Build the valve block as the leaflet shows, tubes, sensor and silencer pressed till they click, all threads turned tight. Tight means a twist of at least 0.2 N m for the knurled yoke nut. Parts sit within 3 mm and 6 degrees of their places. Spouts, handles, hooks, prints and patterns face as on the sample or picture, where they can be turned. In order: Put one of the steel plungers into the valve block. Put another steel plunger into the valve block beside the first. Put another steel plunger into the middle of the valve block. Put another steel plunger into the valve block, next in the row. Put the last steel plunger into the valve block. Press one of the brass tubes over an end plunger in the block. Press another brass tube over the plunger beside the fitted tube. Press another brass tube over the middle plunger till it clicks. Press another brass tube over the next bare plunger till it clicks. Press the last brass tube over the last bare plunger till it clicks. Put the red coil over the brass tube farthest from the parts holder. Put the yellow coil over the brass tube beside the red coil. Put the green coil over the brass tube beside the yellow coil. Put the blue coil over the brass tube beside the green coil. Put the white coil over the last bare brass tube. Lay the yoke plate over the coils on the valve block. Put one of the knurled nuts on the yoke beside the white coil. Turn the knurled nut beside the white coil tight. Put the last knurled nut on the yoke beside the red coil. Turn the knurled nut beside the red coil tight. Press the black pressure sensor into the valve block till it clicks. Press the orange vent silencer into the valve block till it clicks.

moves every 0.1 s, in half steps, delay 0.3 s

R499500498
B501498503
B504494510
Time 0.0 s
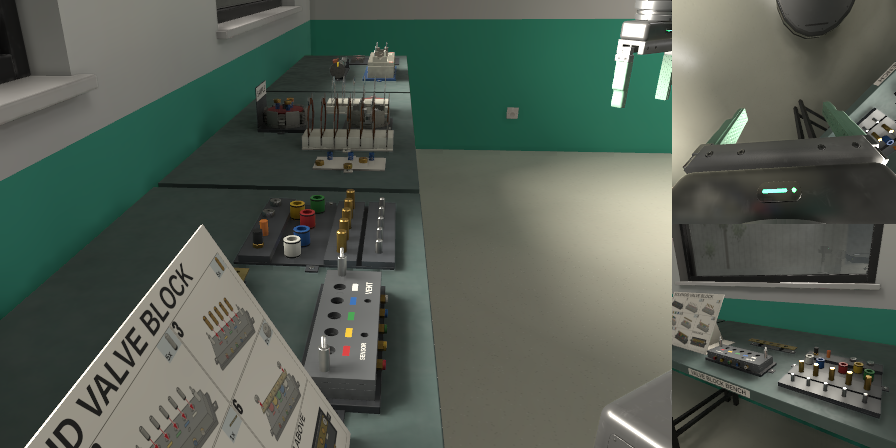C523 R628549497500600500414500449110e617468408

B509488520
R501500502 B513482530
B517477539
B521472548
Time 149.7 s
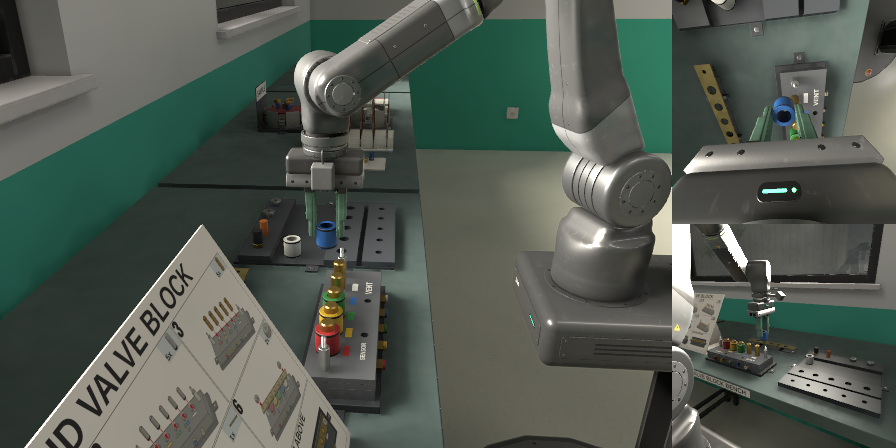C523 R495590454500600501599500489031e567474457

R505520487
R502512500
hold
hold
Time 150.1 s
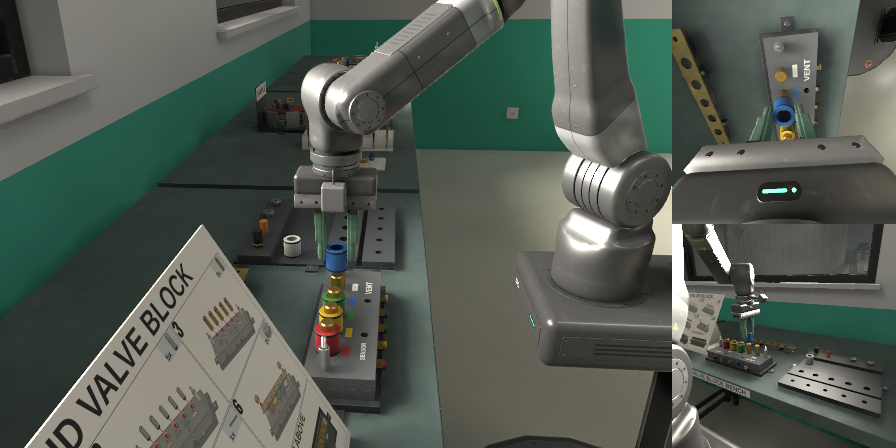C523 R498593442500600501599500489031e569474452

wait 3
R501498502
hold
R501498502
hold
hold
R502504500
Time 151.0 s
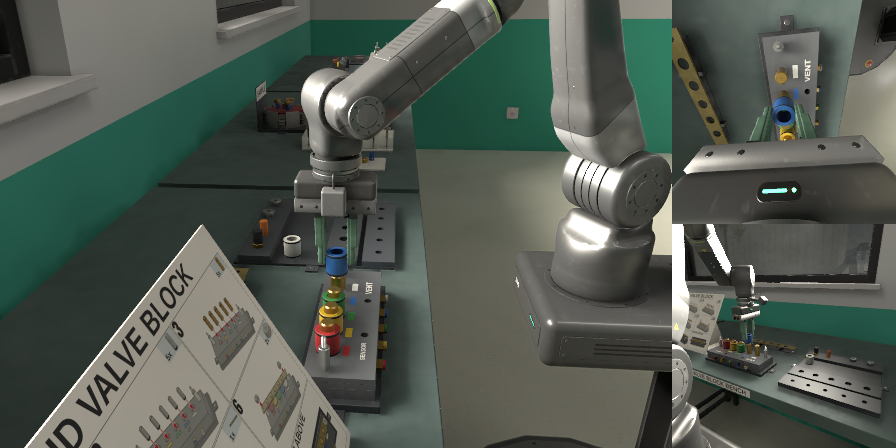C523 R498594442500600500599500489031e568475451

R502512500
R502524500
R502534500
R502540500
R500536500
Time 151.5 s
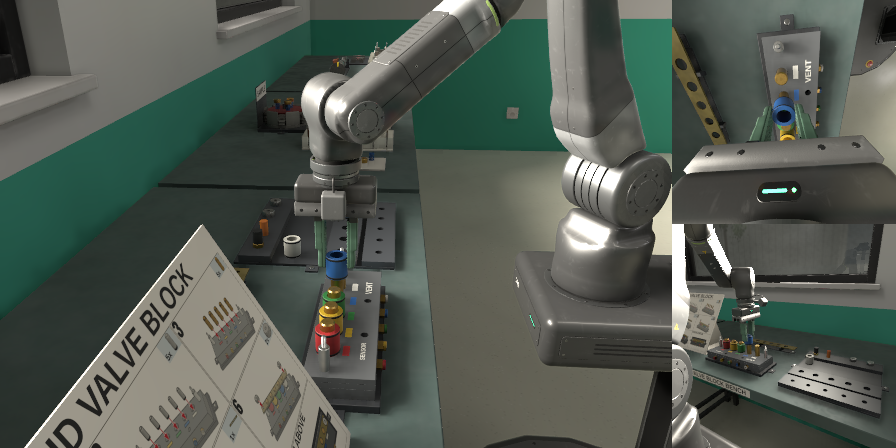C523 R498596442500600500599500489031e567475451

R501526502
R501516502
R502508500
hold
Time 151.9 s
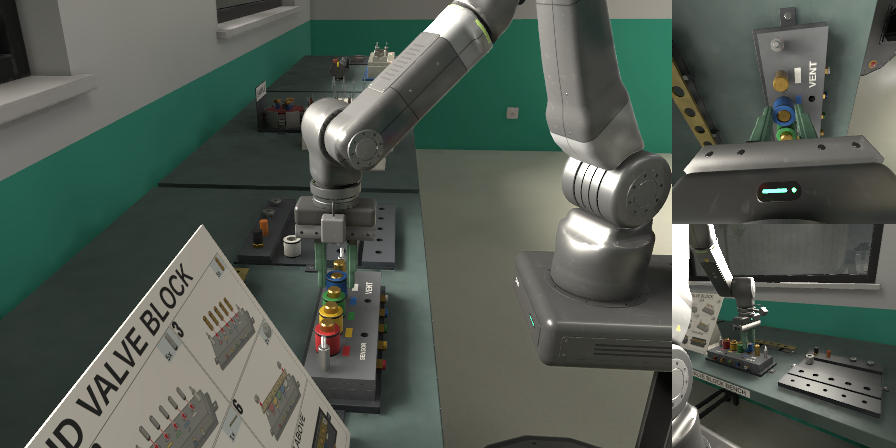C523 R498605442500600500599500489031e561478449

hold
R502500500500500500513
hold
hold
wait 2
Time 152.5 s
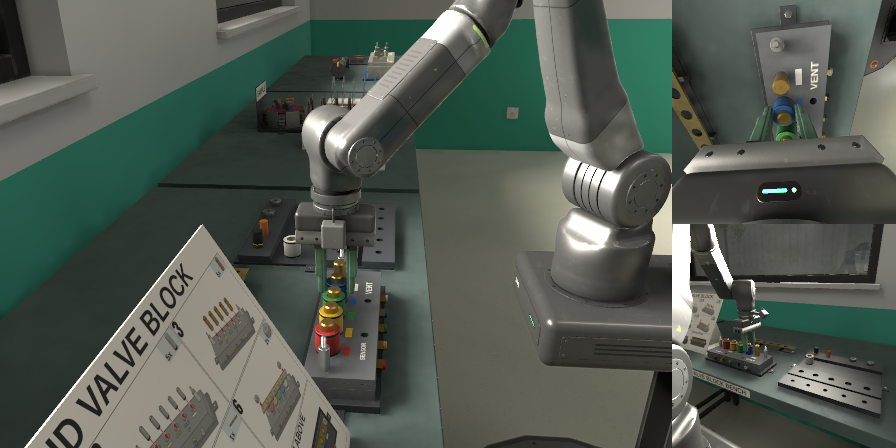C523 R498606442500600500599500489031e560479448

hold
R501486502
R501472502
R501452502
R501438506
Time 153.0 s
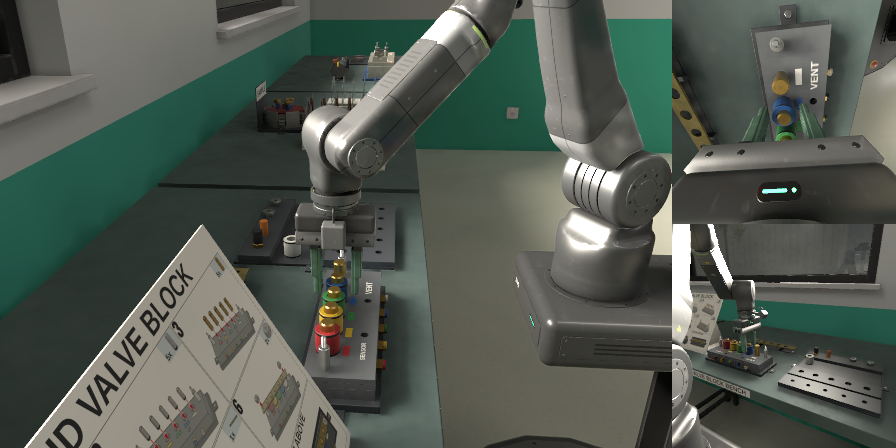C523 R498606442500600500599500489044e560479448

R491448537
R479470571
R471494588
R468510591
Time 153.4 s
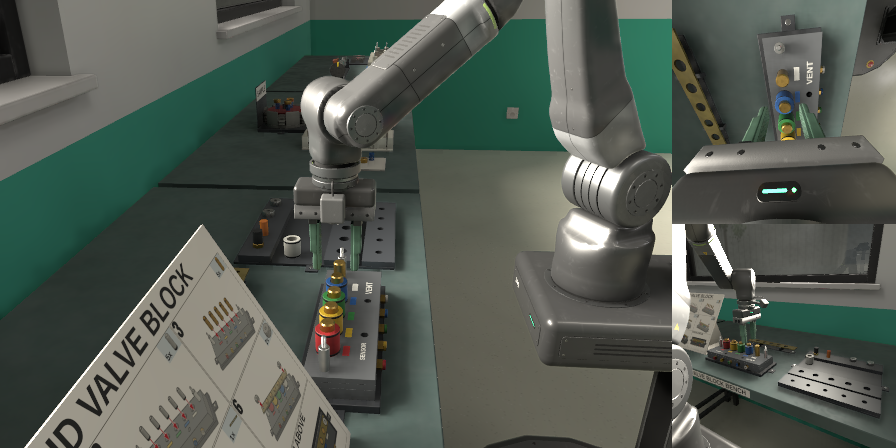C523 R498597442500600500599500489044e566475451

R470520591
R470524591
R470524590
R468524589
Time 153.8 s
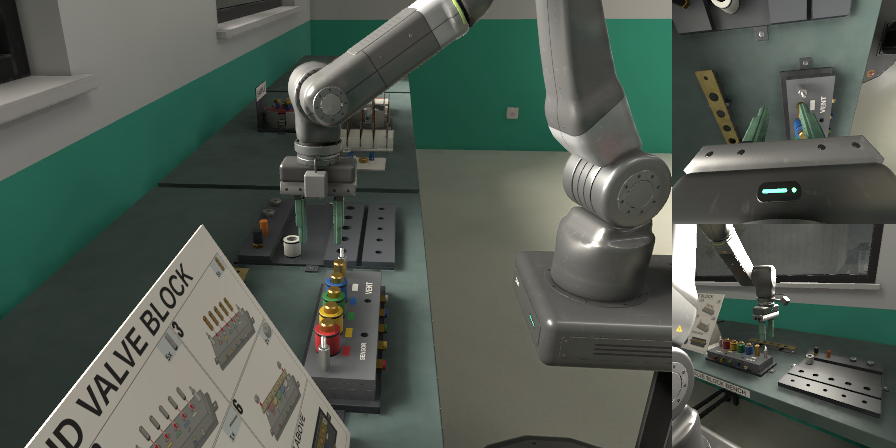C523 R491595462500600500599500489044e563476458

R470526590
R471528588
R475528578
R480526565
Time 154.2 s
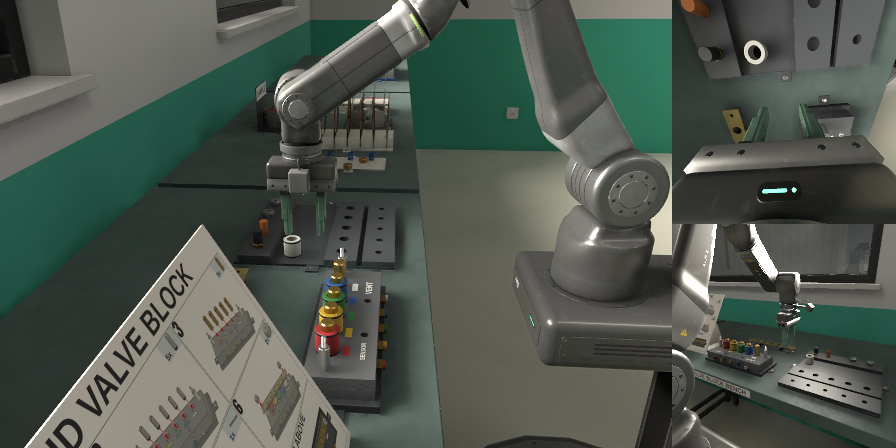C523 R484601482500600500599500489044e553480466

R487520544
R492516523
R498508508
hold
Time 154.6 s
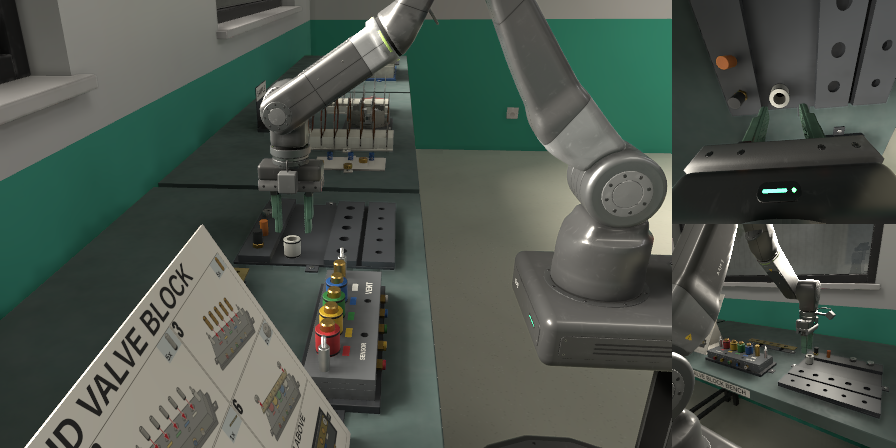C523 R479607499500600500599500489044e544486474

hold
hold
hold
hold
R500498498
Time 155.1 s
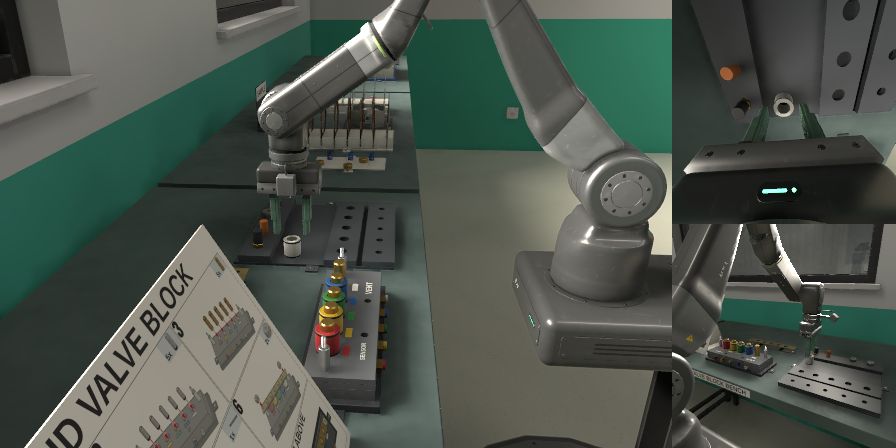C523 R478609500500600500599500489044e542488476

hold
R502500499
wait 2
R502510500
R501522502
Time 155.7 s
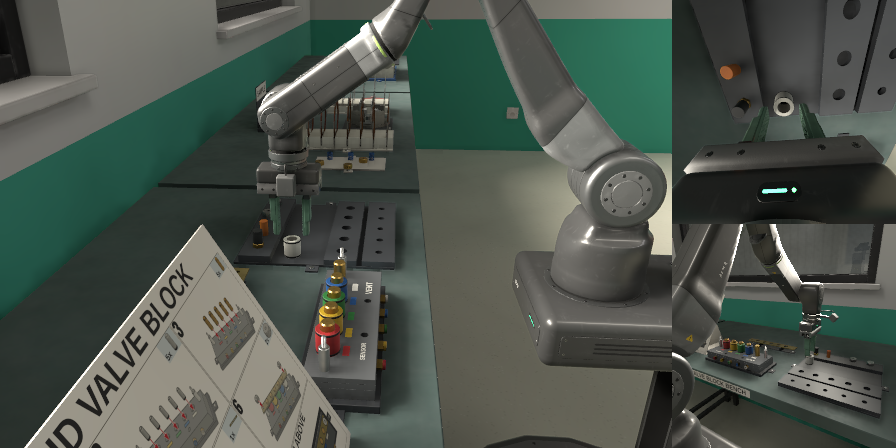C523 R478609500500600500599500489044e542488476

R500528502
R502526500500500500460
R502516499500500500460
R502506499500500502460
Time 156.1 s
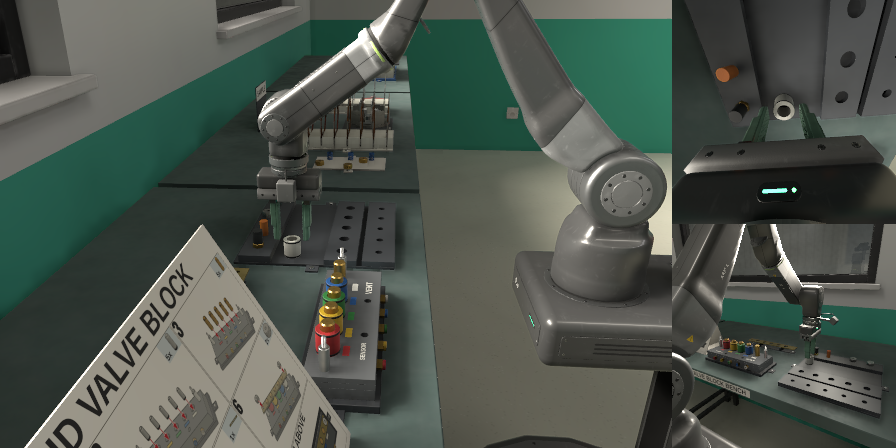C523 R478612500500600500599500489044e541489476

hold
R502500500500500500490
R502500500500500500490
R502500500500500500490
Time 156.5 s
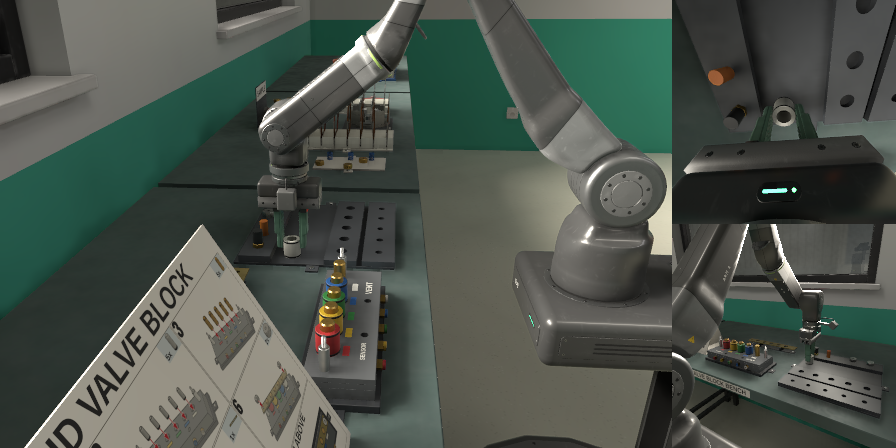C523 R478616500500600500599500489031e539491476

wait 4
R502488500
R502472499
R503446497
R507428489
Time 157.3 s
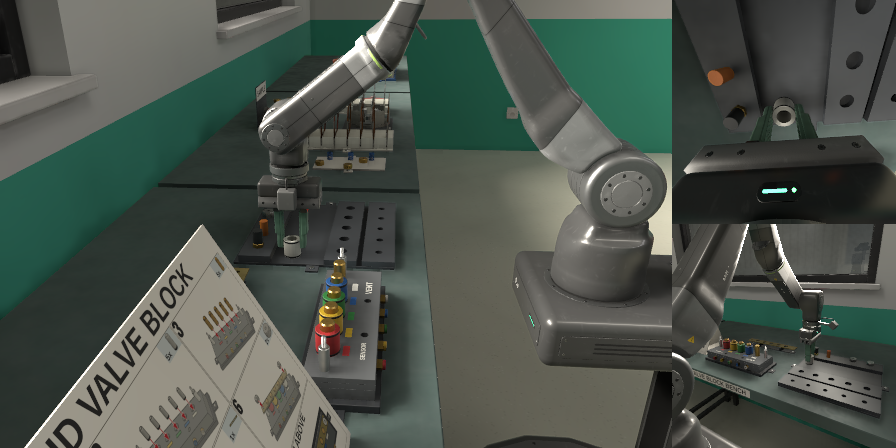C523 R478616500500600500599500489031e539491476

R518430461
R531444431
R539458415
R542466411
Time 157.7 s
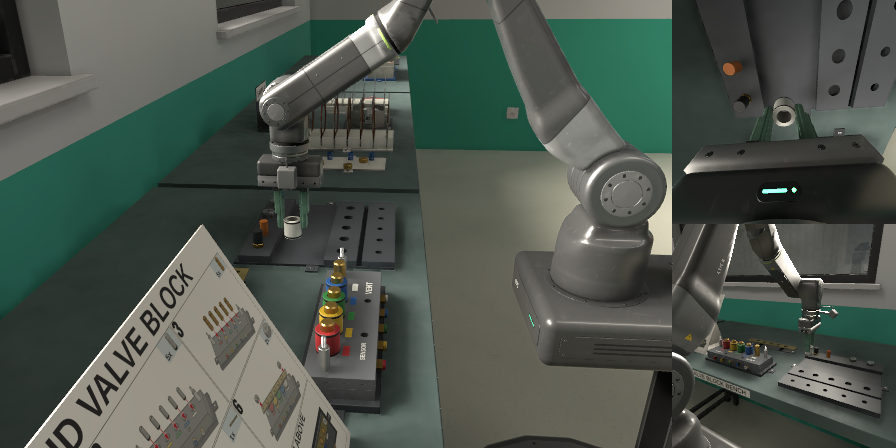C523 R478605499500600500599500489031e545486475

R542470409
R542472409
R542474409
R542478409
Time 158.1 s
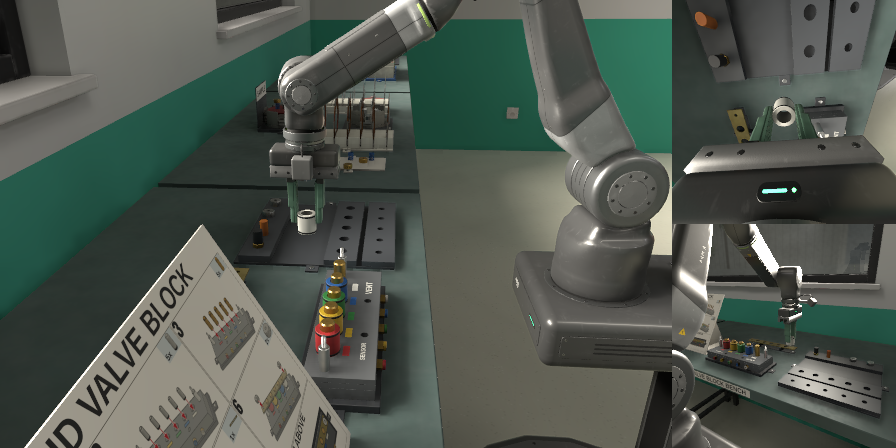C523 R487594480500600500599500489031e557478467

R540492419
R535508432
R520520460
R508522485
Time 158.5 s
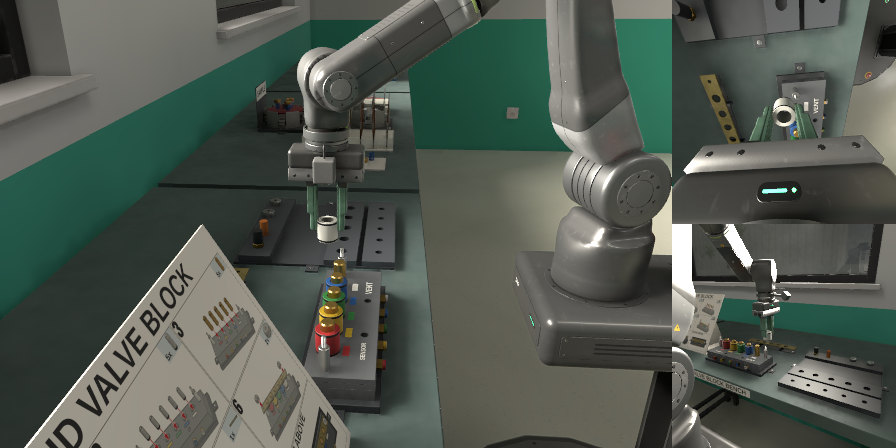C523 R496590460500600501599500489031e568473460

R500514500
hold
hold
R502498500
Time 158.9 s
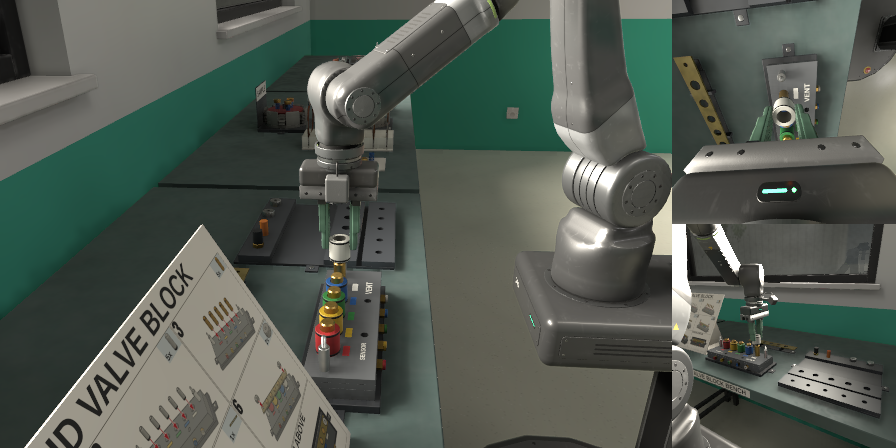C523 R500594452500600500599500489031e569473456

R502500500
R502504500
R501512502
R501524502
R501534502
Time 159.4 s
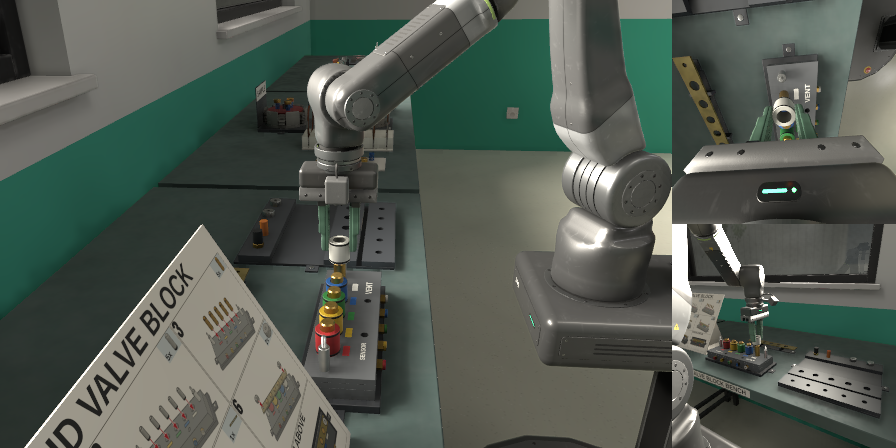C523 R500594452500600500599500489031e569474456

R502538500
R502536500
R502528500
R502516500
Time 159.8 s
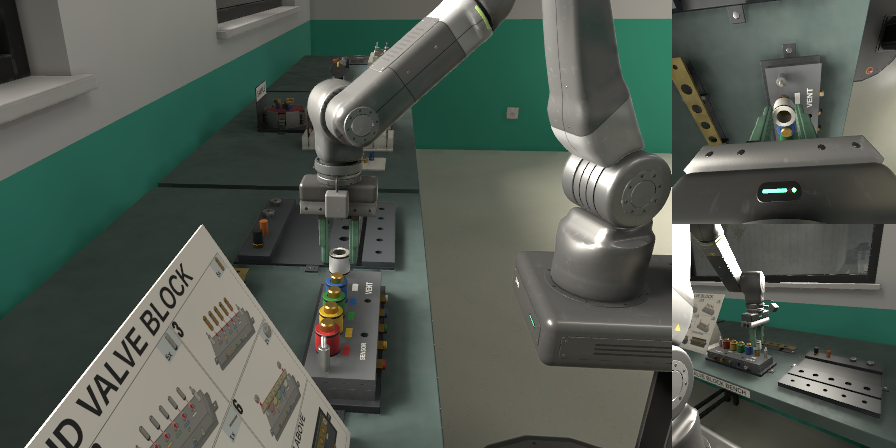C523 R500601452500600500599500489031e565475455

R502506500
hold
hold
R502500500500500500513
